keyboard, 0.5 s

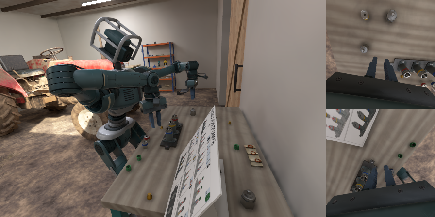R -62 322 654, 2 100 0, -89 2 -46, 21. L 175 327 1035, 0 100 -1, -40 -1 -92, 21. Base. Camera 495, -3 35 93, 100 9 0

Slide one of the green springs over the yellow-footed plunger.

B -39 55 -14.1
